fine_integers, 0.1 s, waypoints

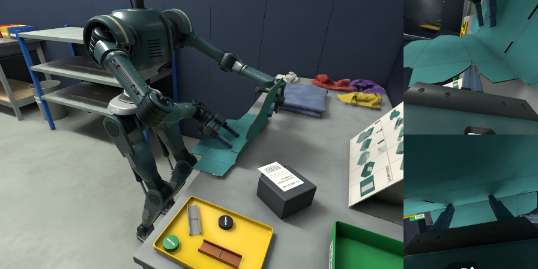R 467 -40 823, 87 3 -50, -3 100 1, 80. L 571 115 897, 5 -96 -28, -1 28 -96, 0. Base. Camera 730 -848 1341, -39 77 -50, 89 45 0
46704,-3953,82340,-273,20919,247,7965,57099,11543,89677,-640,24878,-18596,0,0,0,0

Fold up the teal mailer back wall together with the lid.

46451,-4307,81216,-294,21265,70,7970,49497,11083,90677,-566,24920,-18725,0,7,40,0
